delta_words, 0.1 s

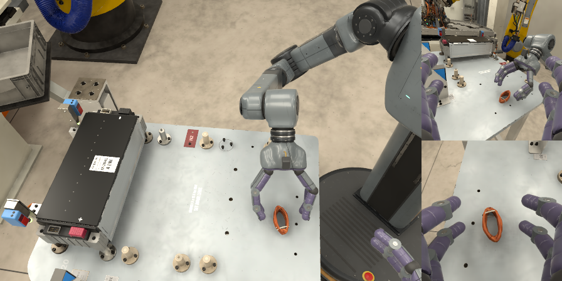R 112 831 373, -3 69 -73, -100 0 4, 87, tips 22 -53 176, 22 53 176, -22 53 176, -22 -53 176. L 193 648 159, -71 7 70, 69 -13 71, 151, tips 22 88 176, 22 -88 176, -22 -88 176, -22 88 176. Camera 897, -7 81 59, 100 8 0

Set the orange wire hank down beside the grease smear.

R right 1 up 33 away 21 tipaway 0 open 2t500499500i500502500m500502500r500498500 L right 0
